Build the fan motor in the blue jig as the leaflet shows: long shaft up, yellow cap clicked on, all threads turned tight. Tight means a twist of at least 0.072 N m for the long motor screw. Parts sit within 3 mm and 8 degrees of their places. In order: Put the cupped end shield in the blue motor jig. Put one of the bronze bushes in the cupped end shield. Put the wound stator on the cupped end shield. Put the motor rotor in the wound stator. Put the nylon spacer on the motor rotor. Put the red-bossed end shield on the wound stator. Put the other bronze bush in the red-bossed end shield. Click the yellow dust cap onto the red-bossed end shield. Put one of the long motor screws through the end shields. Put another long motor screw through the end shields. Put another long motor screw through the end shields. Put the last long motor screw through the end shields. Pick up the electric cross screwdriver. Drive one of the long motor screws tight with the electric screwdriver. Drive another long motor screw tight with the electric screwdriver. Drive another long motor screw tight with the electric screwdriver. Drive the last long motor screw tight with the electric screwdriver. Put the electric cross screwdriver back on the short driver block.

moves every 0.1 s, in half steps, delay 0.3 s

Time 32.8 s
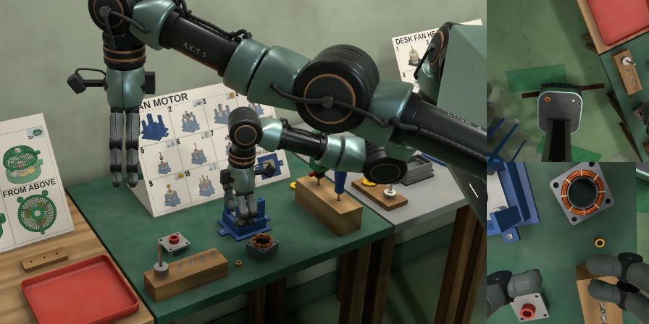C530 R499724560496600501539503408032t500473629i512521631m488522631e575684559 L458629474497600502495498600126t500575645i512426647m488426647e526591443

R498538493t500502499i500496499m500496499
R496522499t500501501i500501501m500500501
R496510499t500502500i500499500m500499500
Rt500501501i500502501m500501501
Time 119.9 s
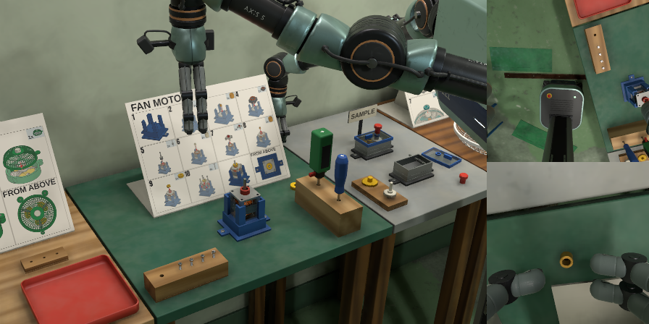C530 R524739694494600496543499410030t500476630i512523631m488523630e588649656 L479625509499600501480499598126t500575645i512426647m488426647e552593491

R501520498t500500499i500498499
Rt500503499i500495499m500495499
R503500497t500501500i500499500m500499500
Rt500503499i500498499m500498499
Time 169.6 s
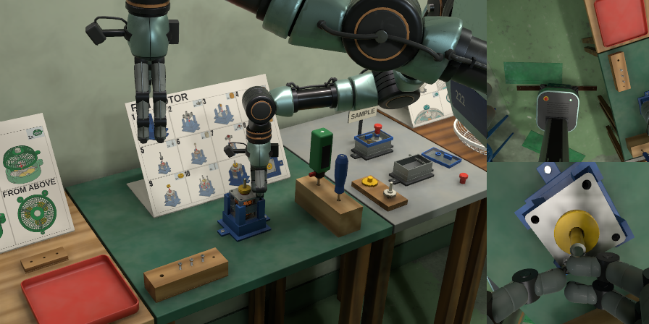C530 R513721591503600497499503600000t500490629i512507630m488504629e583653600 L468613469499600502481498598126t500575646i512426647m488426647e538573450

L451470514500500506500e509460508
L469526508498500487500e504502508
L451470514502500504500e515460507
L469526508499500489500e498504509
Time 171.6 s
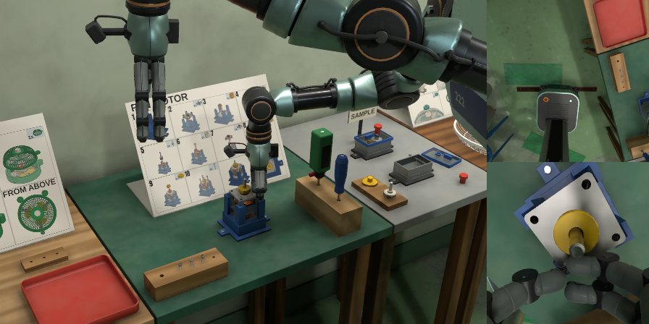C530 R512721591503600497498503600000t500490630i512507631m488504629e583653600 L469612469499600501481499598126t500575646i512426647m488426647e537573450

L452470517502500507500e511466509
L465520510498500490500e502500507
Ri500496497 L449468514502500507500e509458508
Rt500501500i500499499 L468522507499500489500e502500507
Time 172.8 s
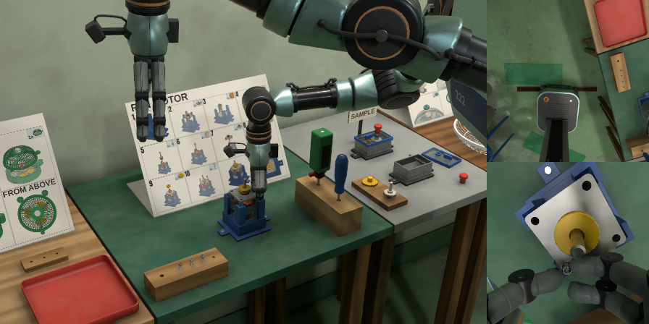C530 R512721591503600497499503600007t500485630i512511631m488509629e583653599 L469612469499600501481499598126t500575646i512426647m488426647e537573450

L449466514502502507500e511458509
L469524508496500489500e498502509
L451474514499500504500e514462509
L469526508498498487500e501502508
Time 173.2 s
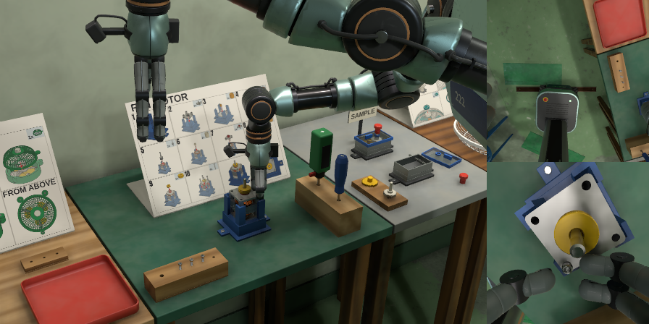C530 R512721591503600497498503600019t500481630i512517631m488517631e583653600 L468611469497600502481497598126t500575646i512426647m488426647e538573449

R492506506 L450472515502500504500e515462507
R493506505 L468524507499500489500e502504507
R492502506 L450470515500500506500e516464509
R492502506 L468524510498500490500e498504509
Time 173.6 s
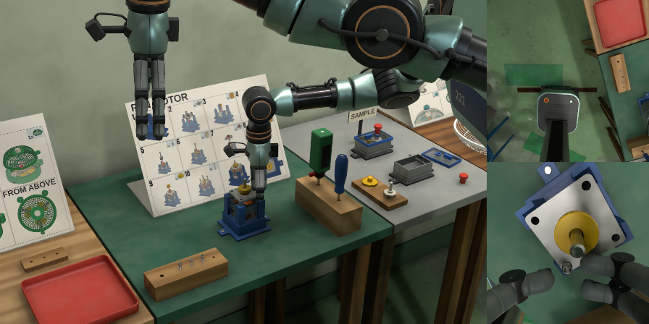C530 R512721591503600497499503600019t500481630i512518631m488517631e583653600 L467610469496600502481497598126t500575646i512426647m488426647e538573450

R491496508 L450470515500500506500e514460509
R492490506 L468524507498500487500e505502507
R490476505 L450470515502500504500e515462507
R490466505 L469526508499500489500e499504507
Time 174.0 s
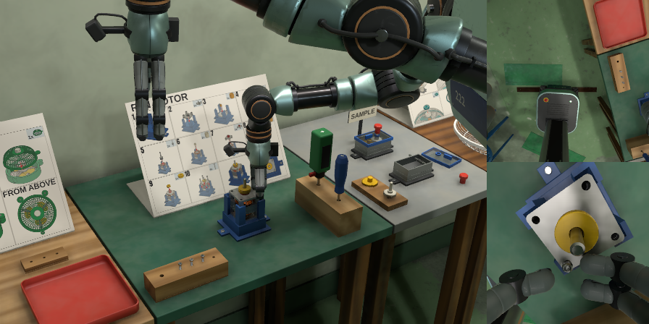C530 R512720591503600497498503600019t500481630i512518631m488517631e583653601 L468612469498600501481498598126t500575646i512426647m488426647e538573450

R490458502 L451474514500500506500e511466509
R487464494502502504500 L465522510498500490500e505504507
R479466482504502511500 L447466516502500507500e514458509
R470478459506502518500 L469528508499500489500e498504509
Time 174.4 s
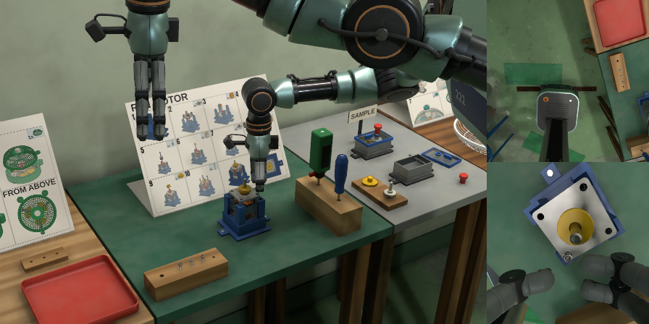C530 R512713591503600497499503600019t500481630i512518631m488517631e583649605 L469612469499600502481498598126t500575646i512426647m488426647e537573450

R455482438506500524500 L450472513500500506500e514462509
R444502424504502519500 L467522508498500490500e498502509
R437516423504502511500 L450468513500500506500e514458509
R434534420 L471528507498500487500e498504509
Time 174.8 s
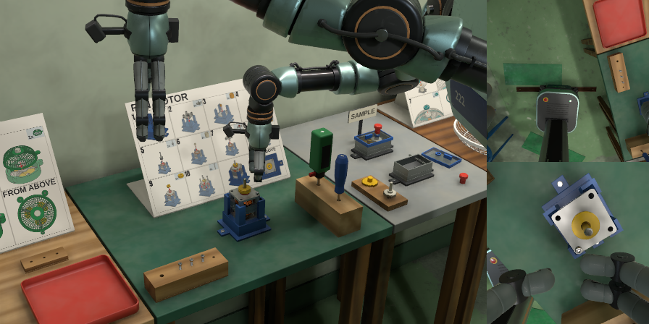C530 R509705584494600499499500600019t500481630i512518631m488517631e583651602 L468612469498600502481498598126t500575646i512426647m488426647e538573449

R434540423501502498500 L447472516502500504500e516462509
R435550422499502492500 L467526511499500489500e498502509
R437546426499500489500 L450470515500500506500e514460509
R441550427500500487500 L471528510498500487500e501506508
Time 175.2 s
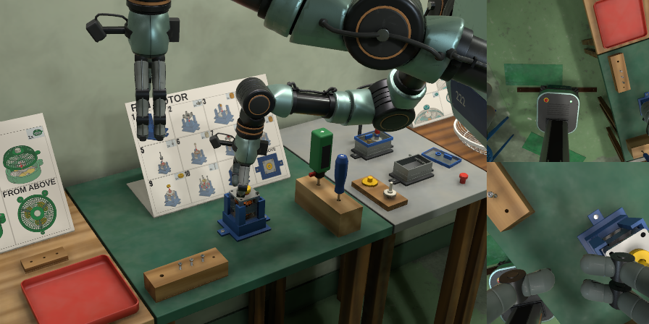C530 R497708567487599501499499600019t500481630i512518631m488517631e575665578 L469612469498600501481498598126t500575646i512426647m488426647e538573450

R445546432499500489500 L449468517502500507500e512460508
R459546447498500490500 L467524508498500490500e499502507
R469538463500500494500 L452472517500500506500e512464508
R481536479 L471524510498500487500e505504507
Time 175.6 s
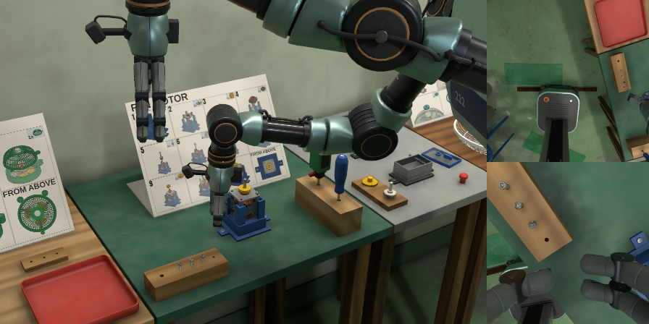C530 R486717551496600501499499600019t500481630i512518631m488517631e560664557 L468612469498600502481498598126t500575646i512426647m488426647e538573450

R490530494 L453470515500500506500e510462506
R494524500 L469524508498500487500e503504505
Re533516510 L452470517502500507500e513462506
L469524508498500490500e499504507
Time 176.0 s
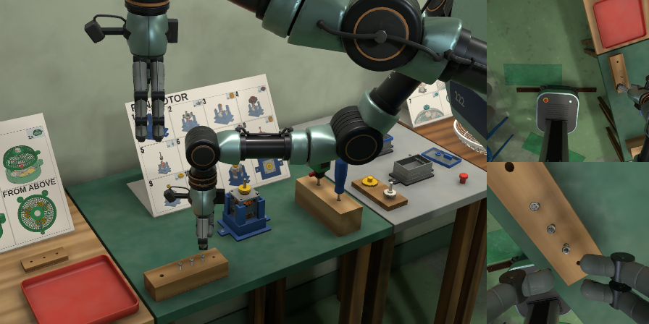C530 R481724544500600500499500600019t500481630i512518631m488517631e555662552 L468612469498600501481498598126t500575646i512426647m488426647e538573450

L451472514503500505500e510466506
L465518507498500490500e503498505
L450468513500500506500e512458508
L471528510498500487500e502504507
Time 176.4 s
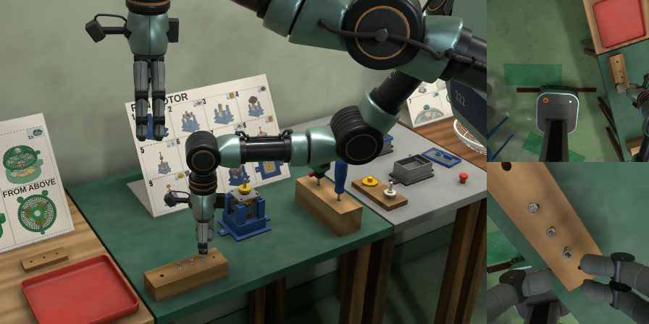C530 R481725544499600500499500600019t500481630i512518631m488517631e555663552 L468613469498600501481498598126t500575646i512426647m488426647e538573450

L453474515502500504500e512464508
L468522510498500490500e499502507
L449468514500500506500e516460506
L468526510499500489500e500504506
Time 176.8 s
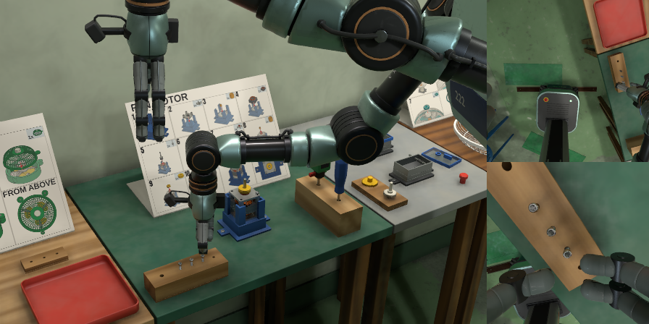C530 R481725544500600500499500600019t500481630i512518631m488517631e555662552 L469612469499600502481498598126t500575646i512426647m488426647e538573450

L450470515500500506500e516462506
L469524508496498489500e502504507
L450468515502500507500e510460506
L469528508499500489500e498506506
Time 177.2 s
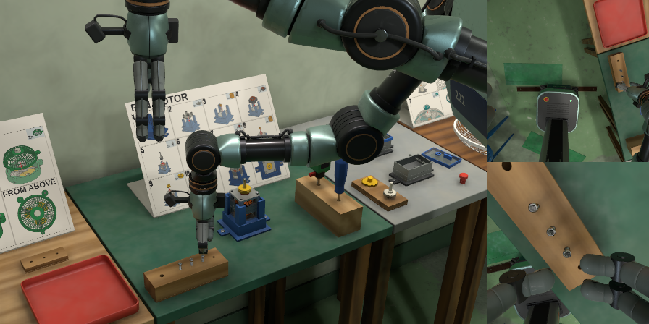C530 R481725544500600500499500600019t500481630i512518631m488517631e555662552 L468612469498600502481498598126t500575646i512426647m488426647e538573450

L449470514500502506500e516462506
L468524507496500489500e502502507
L451472514500500506500e510462506
L471526510498498487500e503506505
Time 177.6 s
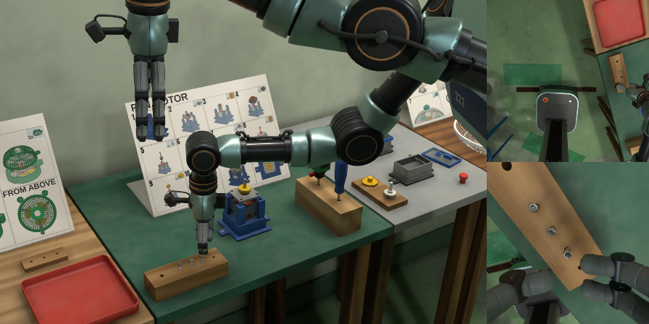C530 R481725544500600500499500600019t500481630i512518631m488517631e555662552 L467611469496600502482497598126t500575646i512426647m488426647e538573450

L450468515503500505500e513460506
L469526508499500489500e498504506
L449470514500500506500e516462506
L469526508496500489500e498504509
